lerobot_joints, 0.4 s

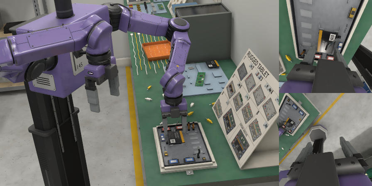R joints 153 66 48 128 -26 -110 89, 370 -248 333, 0 0 -100, 0 -100 0, 94. L joints 72 35 84 106 -81 -94 45, 430 81 43, 0 0 -100, -84 -54 0, 60. Torso joints 813. Base. Camera 1003 -1065 882, -47 75 -46, 87 49 -8
{"right_j1.pos": 153.3, "right_j2.pos": 66.0, "right_j3.pos": 48.0, "right_j4.pos": 128.4, "right_j5.pos": -25.9, "right_j6.pos": -110.5, "right_j7.pos": 89.2, "right_grip.pos": 100, "left_j1.pos": 71.6, "left_j2.pos": 34.7, "left_j3.pos": 84.3, "left_j4.pos": 105.8, "left_j5.pos": -80.9, "left_j6.pos": -94.4, "left_j7.pos": 44.9, "left_grip.pos": 64, "t1.pos": 813.2, "forward.pos": 0.0, "left.pos": 0.0, "turn_left.pos": 0.0}

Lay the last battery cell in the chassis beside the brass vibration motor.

{"right_j1.pos": 153.3, "right_j2.pos": 66.0, "right_j3.pos": 48.0, "right_j4.pos": 128.3, "right_j5.pos": -25.9, "right_j6.pos": -110.4, "right_j7.pos": 89.2, "right_grip.pos": 100, "left_j1.pos": 82.8, "left_j2.pos": 36.8, "left_j3.pos": 88.4, "left_j4.pos": 111.9, "left_j5.pos": -64.6, "left_j6.pos": -104.8, "left_j7.pos": 51.1, "left_grip.pos": 64, "t1.pos": 813.2, "forward.pos": 0.0, "left.pos": 0.1, "turn_left.pos": 0.0}
